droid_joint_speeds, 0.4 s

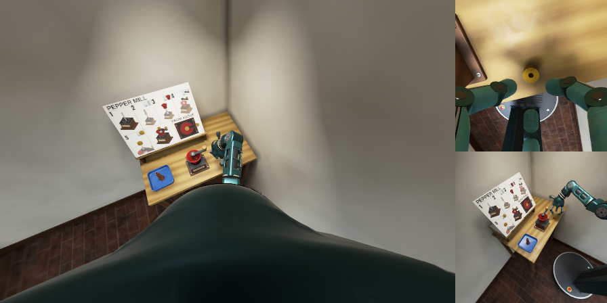R joints 10 18 80 38 -86 107, 507 -3 86, 0 0 -100, -43 -90 0, 38, tips 0 -27 152, 24 14 153, -24 14 153. Torso joints 836. Base. Camera 97 -6 874, 50 -4 -87, -8 -100 0

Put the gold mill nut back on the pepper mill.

[0.00, 0.00, -0.06, 0.00, 0.06, -0.02, 0.74, 0.000, 0.000, 0.000, 0.000, 0.000, 0.000, 0.000, 0.000, 0.000, 0.000, 0.000, 0.000, 0.000]
